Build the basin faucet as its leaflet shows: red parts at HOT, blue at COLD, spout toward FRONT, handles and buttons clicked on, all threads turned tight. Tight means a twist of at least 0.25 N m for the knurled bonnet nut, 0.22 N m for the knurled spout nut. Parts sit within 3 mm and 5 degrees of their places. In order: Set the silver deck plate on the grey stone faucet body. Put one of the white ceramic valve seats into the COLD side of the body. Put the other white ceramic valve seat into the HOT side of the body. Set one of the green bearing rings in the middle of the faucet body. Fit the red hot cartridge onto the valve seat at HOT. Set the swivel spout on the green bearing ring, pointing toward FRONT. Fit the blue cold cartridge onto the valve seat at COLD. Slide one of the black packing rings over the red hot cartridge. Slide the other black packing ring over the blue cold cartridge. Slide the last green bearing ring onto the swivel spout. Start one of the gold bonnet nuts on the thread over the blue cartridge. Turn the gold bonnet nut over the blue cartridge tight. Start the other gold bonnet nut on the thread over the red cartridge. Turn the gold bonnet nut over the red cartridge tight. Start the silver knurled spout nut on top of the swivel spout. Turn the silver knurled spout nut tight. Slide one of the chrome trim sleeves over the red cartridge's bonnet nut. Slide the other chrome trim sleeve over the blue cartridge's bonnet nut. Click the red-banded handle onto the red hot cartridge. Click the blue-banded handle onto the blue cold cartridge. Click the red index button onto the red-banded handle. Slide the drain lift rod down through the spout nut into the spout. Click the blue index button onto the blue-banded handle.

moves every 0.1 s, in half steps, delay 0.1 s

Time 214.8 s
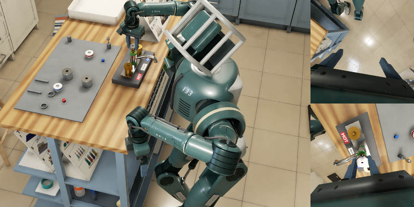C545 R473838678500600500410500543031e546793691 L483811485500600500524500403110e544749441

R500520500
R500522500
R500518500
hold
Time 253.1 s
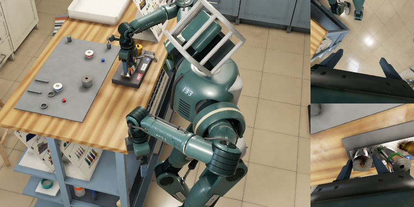C545 R467854660500600500530500595060e533790693 L483811485500600500524500403110e544749441

R487448496
R470454491500500500507
R439478484
R413504479
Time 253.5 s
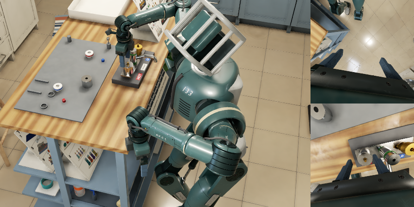C545 R463843659499600500531500595066e530791693 L483811485500600500524500403110e544749441

R400516475
R400520475
R401520474500500500500
R401520474
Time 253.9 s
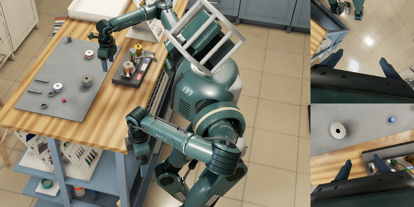C545 R442847654500600500530500595067e509791691 L483811485500600500524500403110e544749441

R403520475
R410520479
R430522484
R454522490
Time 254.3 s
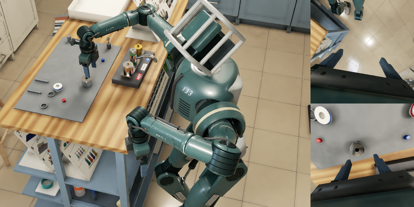C545 R422851649501600500531500595067e489794683 L483811485500600500524500403110e544749441

R479516497
hold
hold
hold
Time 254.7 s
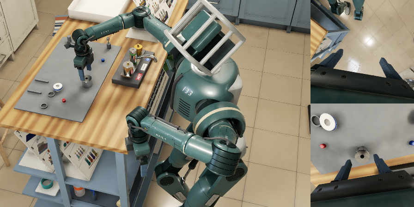C545 R417854648500600500530499595067e484795680 L483811485500600500524500403110e544749441

R500516500
R500532500
R500538500e501500501
R500534500
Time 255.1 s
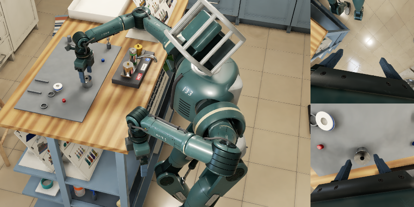C545 R418858648500600500530499595067e484796680 L483811485500600500524500403110e544749441

R500528500
R501524501500500500477
R500516500
R500508500
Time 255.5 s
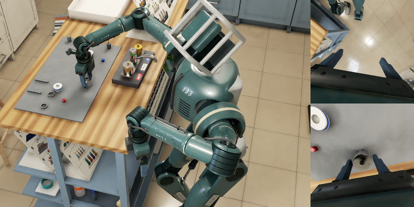C545 R418864648500600500530500595058e483796680 L483811485500600500524500403110e544749441

hold
hold
R500480500
R503456503500500500493
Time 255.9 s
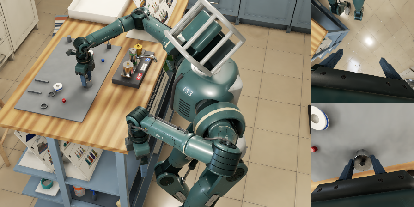C545 R418864648500600500530499595049e483796680 L483811485500600500524500403110e544749441

R510430510499500501504
R525420520
R544424535
R561440549
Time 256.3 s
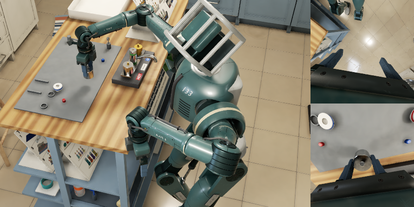C545 R421849651499600500530500595049e487794683 L483811485500600500524500403110e544749441

R573458557
R576466560
R579472562
R577474561
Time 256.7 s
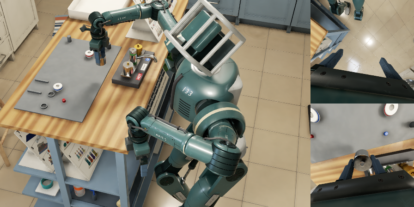C545 R437840664499600500530500595049e504792690 L483811485500600500524500403110e544749441

R580474561
R579472562e587506510
R577472561e582512503 Le501496501
R577474561e582506500
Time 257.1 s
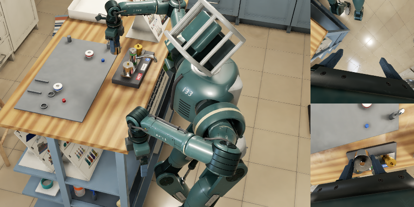C545 R454834677499600500530500595049e523792693 L483812485500600500524500403110e544750441

R577476561e585486494 Le499496501
R580482561e586472487
R574498558e581476483
R564518551
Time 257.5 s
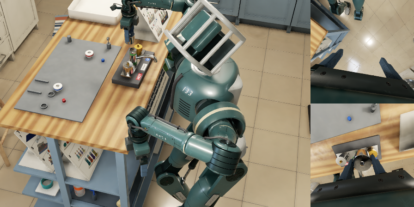C545 R471830690500600500530500595049e542790692 L483811485500600500524500403110e544749441

R541532535
R519536518
R506526505
hold
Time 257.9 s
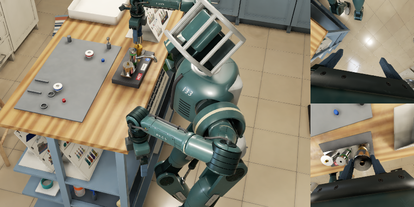C545 R479837696500600500530500595049e552788689 L483811485500600500524500403110e544749441

hold
hold
R500512497
R500524497
R501530499503500500500
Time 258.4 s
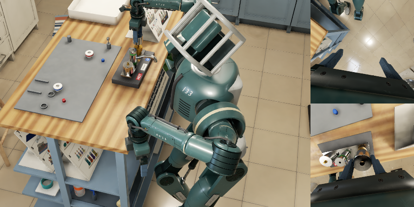C545 R479838696500600500530500595049e553788689 L483811485500600500524500403110e544749441

R500530500e500506500
R499530499500500500500e499512501
R499532499
R500538500
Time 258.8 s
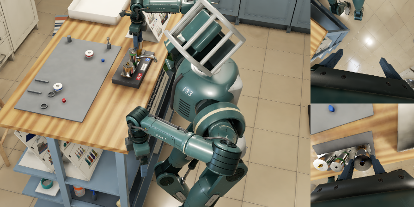C545 R479845695500600501530499595049e553790689 L483811485500600500524500403110e544749441

R500540500
R500532500
R500522500
hold
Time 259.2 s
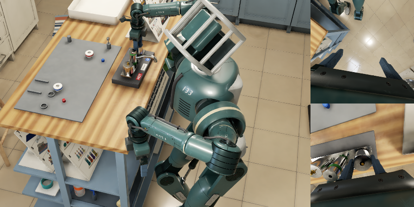C545 R479853695500600500530500595049e553790689 L483811485500600500524500403110e544748441

hold
hold
R500500500500500500510
hold
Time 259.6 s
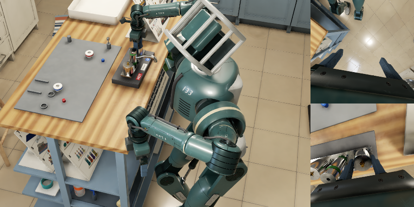C545 R479854695500600500530500595049e552790689 L483811485500600500524500403110e544748441

hold
hold
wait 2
R500478500
R499456499
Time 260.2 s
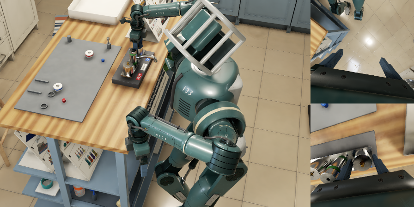C545 R479854695500600500530500595059e552790689 L483811485500600500524500403110e544748441

R486448501e489498503
R465456503e465504511
R434480507e437506518
R408508510
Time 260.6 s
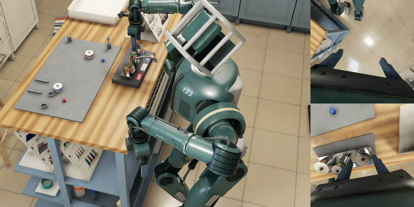C545 R475844696500600501530499595059e549790690 L483812485500600500524500403110e544749441

R398522509
R396524509
R397524511
R397524511
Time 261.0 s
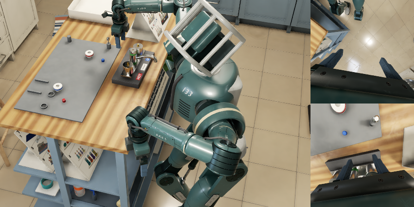C545 R455847698500600500531500595059e528790693 L483811485500600500524500403110e544749441

R398524509
R398524509
R398524509e396512468
R406524511e401510463
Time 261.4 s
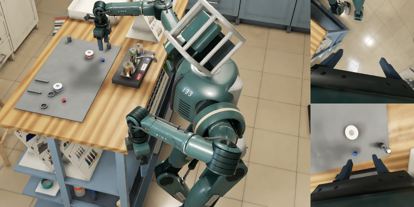C545 R433852700501600500531500595059e506793690 L483811485500600500524500403110e544749441

R428526510e420506466
R454524506501500501500
R476514505
hold
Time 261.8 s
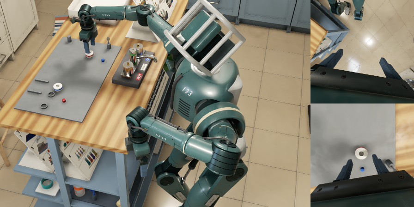C545 R417857702500600500531500595059e488794683 L483812485500600500524500403110e544749441

hold
hold
R499518501
R499536501
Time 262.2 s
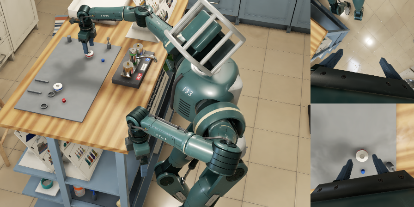C545 R416858702500600501530499595059e487795682 L483811485500600500524500403110e544749441

R500540500
R500534500500500500474
R500520500
R500508500
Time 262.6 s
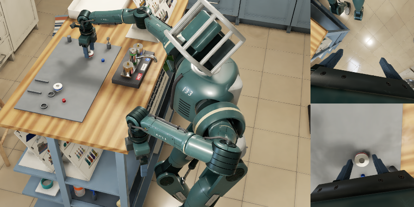C545 R416866703500600501531499595055e486797682 L483811485500600500524500403110e544749441

R500502500
hold
hold
R504480498
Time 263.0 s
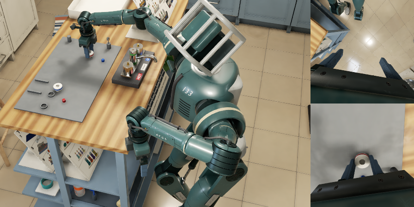C545 R416867703500600501530499595041e486797681 L483811485500600500524500403110e544749441

R511460491500500500490
R533452473
R555456456
R570460445
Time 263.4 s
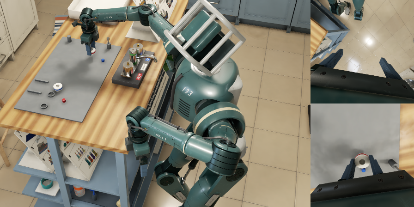C545 R421859699500600501531499595041e491795685 L483811485500600500524500403110e544749441

R576462439
R577464438
R576466436
R574468438
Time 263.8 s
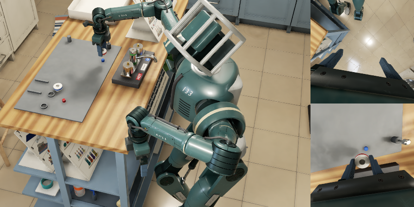C545 R437851686499600501531499595041e509792691 L483811485500600500524500403110e544749441

R577466438
R577466438e558502508
R577466438
R574468441
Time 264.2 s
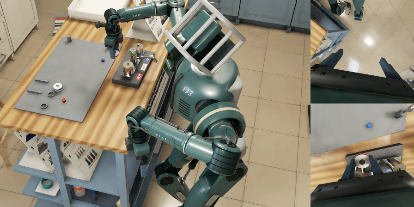C545 R453844672499600501531499595041e523791693 L483811485500600500524500403110e544749441

R570472442
R555484453
R537496469
R519500485
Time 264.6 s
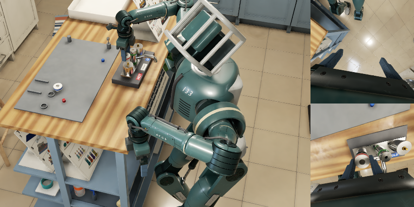C545 R466839661500600501531499595041e532790693 L483811485500600500524500403110e544749441

R505500494
hold
hold
R499512501
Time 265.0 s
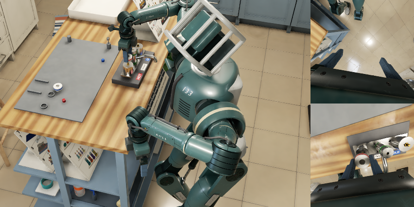C545 R468839660500600500531500595041e534790693 L483811485500600500524500403110e544749441

R499524504
R499528504
R500526500
R500520500e501508501
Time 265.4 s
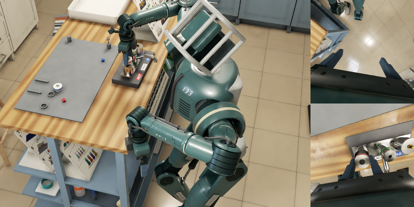C545 R467844660500600500531500595041e534790693 L483811485500600500524500403110e544749441

R500514500e500508500
R500518500
R500522500
R500522500
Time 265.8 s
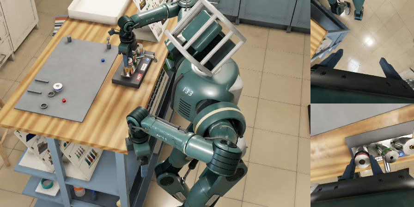C545 R467845660500600500531500595041e534791693 L483811485500600500524500403110e544749441

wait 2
R500516500
R500510500
R500508500
R500506500
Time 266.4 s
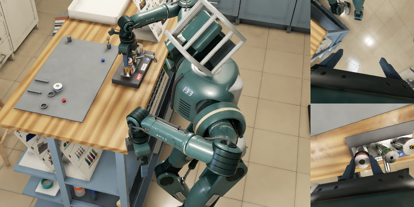C545 R467845660500600500531500595041e534791693 L483812485500600500524500403110e544749441

hold
R500506500500500500515
hold
hold
hold
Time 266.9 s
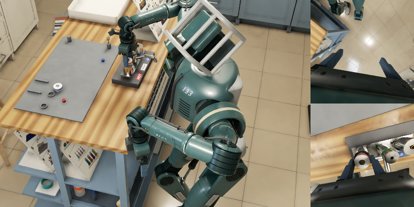C545 R467846660500600500531500595052e534791693 L483811485500600500524500403110e544749441

R500498500
hold
hold
hold
R500478500
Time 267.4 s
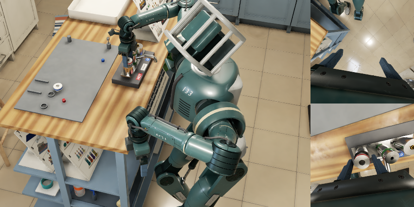C545 R467846660500600500531500595056e534791693 L483811485500600500524500403110e544749441

R494458497500500500503
R467454491
R439464484
R417490480
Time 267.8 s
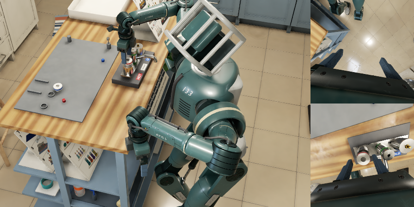C545 R465839660499600500531500595059e531791693 L483811485500600500524500403110e544749441

R407514476
R403524475
R403526475500500500500
R404526477
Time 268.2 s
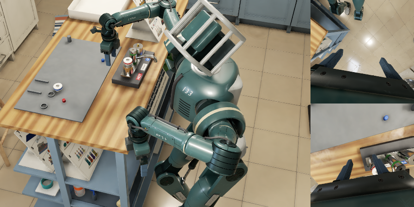C545 R445839655500600500531500595059e509791691 L483811485500600500524500403110e544749441

R404528477
R404526477
R403526478e418506456
R403526478e422506449
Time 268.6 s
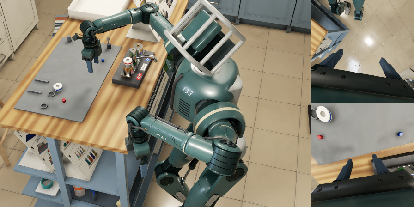C545 R425845650501600500531500595059e490794684 L483811485500600500524500403110e544749441

R402526477e424504443
R404528477e423510433
R403524478e425512425
R406526478499500501500e432512418
